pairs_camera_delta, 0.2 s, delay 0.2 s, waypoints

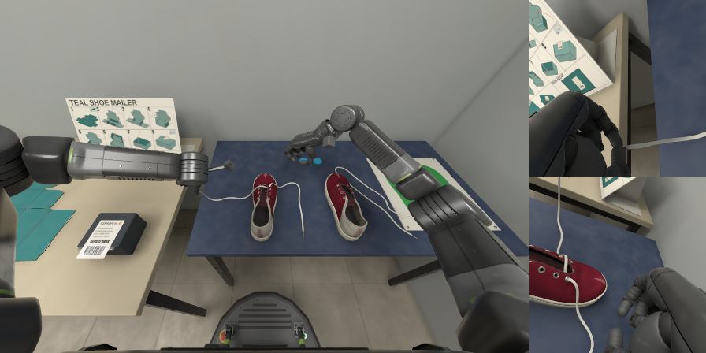R 120 -48 641, -3 71 70, -88 -35 31, 6, tips 17 32 106, 18 62 108, 6 43 74, -10 40 66, -21 39 59. L -248 49 624, -20 72 67, 47 67 -58, 0, tips 17 -39 107, 19 -51 109, 7 -44 65, -10 -43 57, -22 -41 52. Base. Head 0 46. Camera 604, 0 -66 -75

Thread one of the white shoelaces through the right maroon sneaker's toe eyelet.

R: position x=+0 y=+0 z=+0 rotation rx=+0.3 ry=+0.4 rz=+0.2 grip=+1 thumb thumb_x=+0 thumb_y=+0 thumb_z=+0 index index_x=-1 index_y=+0 index_z=+0 middle middle_x=+0 middle_y=+0 middle_z=+0 ring ring_x=+0 ring_y=+0 ring_z=+0 little little_x=-1 little_y=+0 little_z=-2 | L: position x=+10 y=+43 z=-11 rotation rx=+0.1 ry=-11.6 rz=-13.8 thumb thumb_x=+1 thumb_y=-6 thumb_z=-3 index index_x=+1 index_y=+6 index_z=-4 middle middle_x=+0 middle_y=+0 middle_z=+0 ring ring_x=+1 ring_y=+1 ring_z=+1 little little_x=+0 little_y=+0 little_z=+0 | base forward=+0 left=+0 turn_left=+0.0 | head pan=-0.1 tilt=-0.4
